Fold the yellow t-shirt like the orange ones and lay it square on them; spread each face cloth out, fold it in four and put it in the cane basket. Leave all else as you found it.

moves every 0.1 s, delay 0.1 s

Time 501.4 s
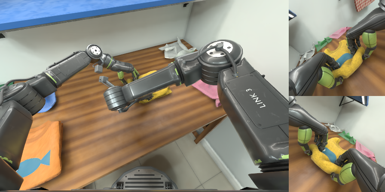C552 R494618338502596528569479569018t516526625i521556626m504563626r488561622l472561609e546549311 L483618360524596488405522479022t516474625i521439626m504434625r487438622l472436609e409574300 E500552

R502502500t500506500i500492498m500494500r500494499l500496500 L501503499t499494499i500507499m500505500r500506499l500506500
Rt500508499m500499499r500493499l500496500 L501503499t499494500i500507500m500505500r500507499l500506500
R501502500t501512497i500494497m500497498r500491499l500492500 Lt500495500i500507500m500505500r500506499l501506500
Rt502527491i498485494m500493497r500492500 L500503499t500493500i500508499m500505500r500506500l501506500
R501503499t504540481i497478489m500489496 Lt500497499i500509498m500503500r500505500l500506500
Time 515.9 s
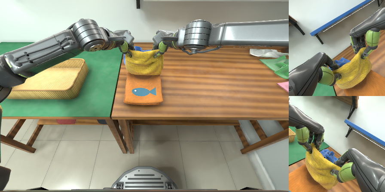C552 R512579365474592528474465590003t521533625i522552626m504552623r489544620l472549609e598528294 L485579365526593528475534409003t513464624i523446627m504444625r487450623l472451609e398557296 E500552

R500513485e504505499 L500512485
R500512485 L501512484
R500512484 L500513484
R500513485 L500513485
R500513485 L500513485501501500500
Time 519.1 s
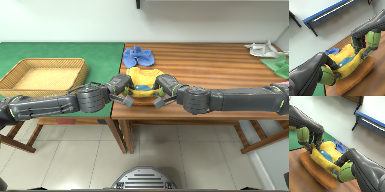C552 R512605336473591531474462589003t521533625i522552626m504551623r489544620l472549609e608562290 L485605336527591530475537411003t513464624i523446627m504444625r487450623l472451609e390574286 E500552

hold
Rt500538481i497477489m500496498r499503501l499503501 L500499499501500500500t507463481i496524489m500507496r500500499l499497501
Rt497516493i499497497m500510501r499512502l497513503 Lt504485494i498504498m500494500r500491500l497486503
Rt495489499i500521500m500521502r498529503l499529501 Lt502514500i499480501m500482501r499473501l498474502
Rt495478500i500527499m500525501r499531501l501528500 Lt502525501i499474499m500478501r500471500l500473500
Rt496472501i499522498m500518501r501521500 Lt502530500i499474497m500479500r501480498
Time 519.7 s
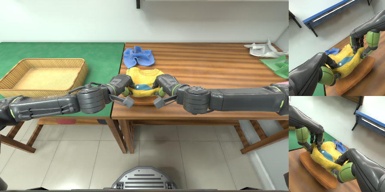C552 R512605336473591531474462589010t518535623i521558626m504562624r487557622l469563612e608563290 L485605336527591531475538411009t514463623i522441627m504437625r487439623l469438612e390574286 E500552

Rt498483500i499514498m500512500r501511499l502510498 Lt500517500i499486498m500489500r501491498l501490498
Rt500495500i500505500m500505500r501506500 Lt500505500i500496499m500496500l502494499
Rr500504500
Lt500498500
Rt500501500 Li500501500
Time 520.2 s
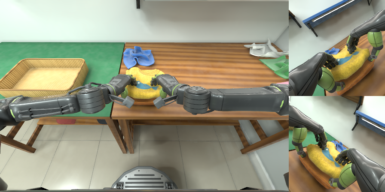C552 R512605336473591531474462589056t515511624i521582626m504582625r488582622l472584609e608563290 L485605336527591531475538411056t515489625i521418625m504418625r487418622l472416610e390575286 E500552

L500499499
R501499498e501508497 L499500498
R501500497e500513496 L499500497
R501501497e501515495 L500500497
R500500497e501513496 L500500497
R501500497e499512496 L499500497
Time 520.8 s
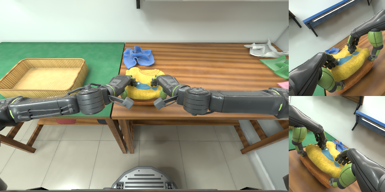C552 R512606335473591531474462589055t515511624i521582626m504582625r488582622l472585609e609567288 L485606335527591531475538411055t515488624i521418625m504418626r487418622l472416610e390575285 E500552

R501500497e500514495 L499500497
Re500517494
R500500497e499518494 L500500497
R500500497e498517494 L499500497
R500500497e498519493 L499500497
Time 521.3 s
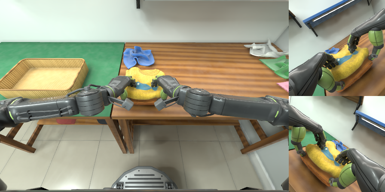C552 R513606334473591531474462589055t515511624i521582626m504582625r488582622l472585609e609575286 L485606334527591531475538411055t515488624i521418625m504418626r487418622l472416610e389575285 E500552

R500500497e497520492 L500500497
R500500497e496522491 L500500497
R501500498e495523490 L499500497
R501500497e493526489
Re490529487 L499500498
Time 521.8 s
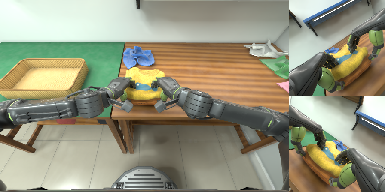C552 R513607333473591531474462589055t515511624i521582626m504582625r488582622l472585609e607586281 L485607333527591531475538411055t515488624i521418625m504418626r487418622l472416610e389575284 E500552

R501500498e491524488 L500499498
Re496512494
hold
L500499499
hold
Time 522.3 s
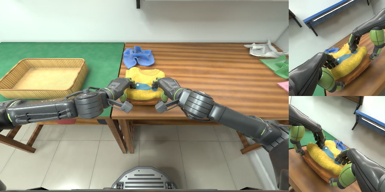C552 R513607333473591531474462589055t515511624i521582626m504582625r488582622l472585609e604595277 L484607333527591531475538411055t515488624i521418625m504418626r487418622l472416610e389575284 E500552

hold
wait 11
R500494499 L500494499499500500500
R500488498499500499500 L500488499498500501500
R500482498497500499500 L500482498497500501500
R501478498496500499500 L500479498497500501500
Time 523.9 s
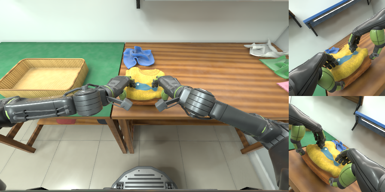C552 R513604333473592529474464589055t515511624i521582626m504582625r488582622l472585609e604594278 L484604333526592529475536410055t515488624i521418625m504418626r487418622l472416610e389574285 E500552

R501477499496500499500 L499478499496500501500
R502479500496501499500 L499480499496500502500
R504481502497501498500 L498482501497500502500
R505483503497502498500 L497483502497499501500e500484504
R508484506496503498500 L496484505497499501500
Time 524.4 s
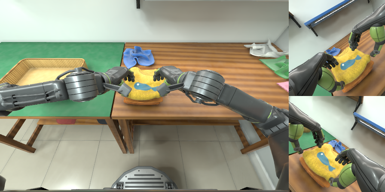C552 R515593333476594523474471592055t515511624i521582626m504582625r488582622l472585609e602587285 L483593333524594523474529408055t515488624i521418625m504418626r487418622l472416610e390567288 E500552

R511485509496504498500 L495485507497498502500
R513486511496505498500 L495486509497497502500
R515487513496505498500 L494487510497497502500
R515489514497505498500 L494489510498497502500
R514492513497505498500 L494491509499497502500
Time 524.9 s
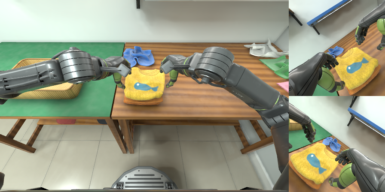C552 R522586339481597517481479596055t515511624i521582626m504582625r488582622l472585609e602580289 L480586337520596518478523405055t515488624i521418625m504418626r487418622l472416610e390560290 E500552

R511494510498504499500 L496494507499498501500
R508495507499503499500 L497496505499499501500
R504497502499502499500 L498497502
R501499500
hold
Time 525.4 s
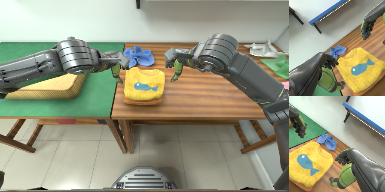C552 R526584343484598515486483598055t515511624i521582626m504582625r488582622l472585609e602577291 L478584340517597517479520404055t515488624i521418625m504418626r487418622l472416610e391558291 E500552

hold
L503500504499499500500t500494500i500506500m500506500r500506500l500505500
L505501509498499501500t500488500i500512500m500512500r500512500l500511500
L508501514498498502500i500512500m500512500r500512500l500510500
L510502518497498502500t500497500i500504500m500504500r500506500
L511504519497497502500t501490498i500505499m500503499r500504500l500505500
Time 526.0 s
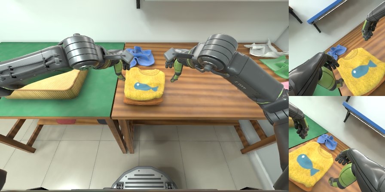C552 R526584343484598515486483598055t515511624i521582626m504582625r488582622l472585609e602577291 L480585344516598515481518403035t515478624i521429625m504428626r487428622l472425610e395558294 E500552

L510505518497497502500t500497500i500503500m500504500
L509505516498497503500t500497500
L508507516498496503500t500493498i500504499m500503499r500501500e517496511
L508508515498496502500t502476492i500513496m500506497e517497510
L508508514498496502500t500496499i500503499m500502499
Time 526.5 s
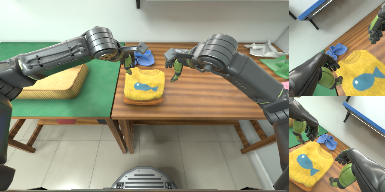C552 R526584343484598515486483598055t515511624i521582626m504582625r488582622l472585609e602577291 L485589354510599510486511402024t515472624i521434625m504433625r487432622l472430610e404557301 E500552

L506509513498496503500t501493498i500504499m500503499
L505510513498496503500t499515505i500492503m500497502
L505512512498495503500
L504514511498495503500t499511503
L504514509499495503500
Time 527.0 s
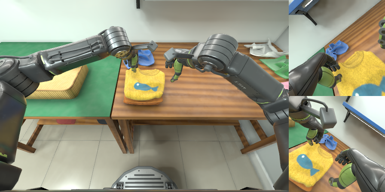C552 R526584343484598515486483598055t515511624i521582626m504582625r488582622l472585609e602577291 L489595362505600506494506400019t516469624i521435625m504434625r487432622l472430610e413558305 E500552

L503512507499496502500
L502509504499497502500
L500506503500498501500
L499503501
L500500499500499500500
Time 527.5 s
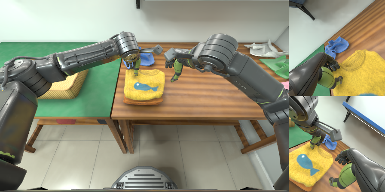C552 R526584343484598515486483598055t515511624i521582626m504582625r488582622l472585609e602577291 L490601365500600503500503400025t515473624i521433626m504434625r487432622l472430610e419560307 E500552

L500499499
hold
hold
hold
L499500499
L499502499
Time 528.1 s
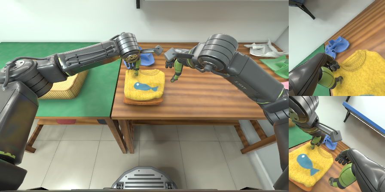C552 R526584343484598515486483598055t515511624i521582626m504582625r488582622l472585609e602577291 L490602366500600503501503400025t515473624i521433626m504434625r487432622l472430610e420560307 E500552

L500504499
L500505499
L500505499
L499505499
L499503499
